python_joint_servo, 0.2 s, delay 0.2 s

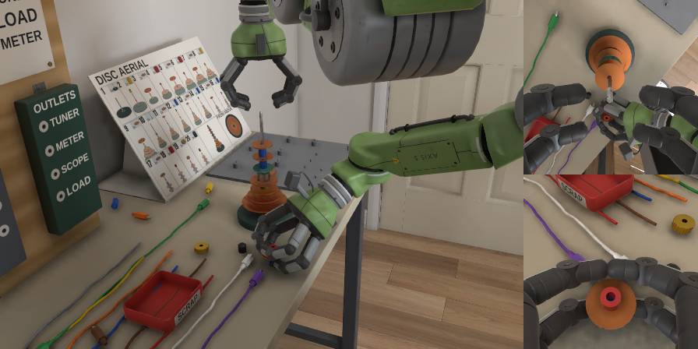R joints -7 -19 49 37 82 -68 12, 471 41 20, 25 79 -56, 95 -30 0, 0, tips 18 -9 130, 18 5 130, -18 13 130, -18 -13 130. L joints -28 34 50 15 42 -122 125, 590 -69 232, 0 0 -100, -56 -83 0, 40, tips 18 29 131, 18 -27 131, -18 -27 131, -18 27 130. Torso joints 811. Base. Camera -74 488 520, 69 -57 -44, -65 -76 -4
right.servo_j([-0.121, -0.334, 0.860, 0.654, 1.427, -1.190, 0.201])
right.gripper.move(0.000)
right.move_thumb(0.018, -0.009, 0.130)
right.move_index(0.018, 0.005, 0.130)
right.move_middle(-0.018, 0.013, 0.130)
right.move_ring(-0.018, -0.013, 0.130)
left.servo_j([-0.482, 0.592, 0.871, 0.257, 0.735, -2.128, 2.188])
left.gripper.move(0.040)
left.move_thumb(0.018, 0.029, 0.131)
left.move_index(0.018, -0.027, 0.131)
left.move_middle(-0.018, -0.027, 0.131)
left.move_ring(-0.018, 0.027, 0.130)
torso.move(0.811)
base.move(0.000, 0.000, 0.000)

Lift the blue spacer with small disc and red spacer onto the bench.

right.servo_j([-0.121, -0.336, 0.863, 0.656, 1.424, -1.190, 0.204])
right.gripper.move(0.027)
right.move_thumb(0.018, -0.024, 0.130)
right.move_index(0.018, 0.024, 0.130)
right.move_middle(-0.018, 0.024, 0.130)
right.move_ring(-0.018, -0.024, 0.130)
left.gripper.move(0.039)
left.move_thumb(0.018, 0.027, 0.131)
left.move_index(0.018, -0.028, 0.131)
left.move_middle(-0.018, -0.028, 0.131)
left.move_ring(-0.018, 0.028, 0.130)
